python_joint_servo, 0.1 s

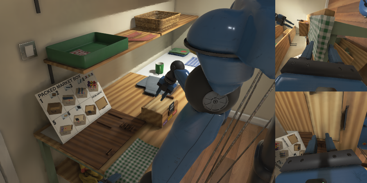R joints 27 1 122 11 -102 -113, 463 -363 171, 40 0 -91, -91 0 -40, 30. L joints 22 11 50 64 -100 -35, 420 141 -6, 0 -96 -29, 0 29 -96, 49. Torso joints 711. Base. Camera 3 654 815, 45 -75 -48, -86 -52 0
right.servo_j([0.470, 0.014, 2.135, 0.192, -1.772, -1.972])
right.gripper.move(0.030)
left.servo_j([0.388, 0.198, 0.864, 1.116, -1.745, -0.606])
left.gripper.move(0.049)
torso.move(0.711)
base.move(0.000, 0.000, 0.000)

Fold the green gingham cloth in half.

left.servo_j([0.379, 0.184, 0.897, 1.124, -1.746, -0.585])
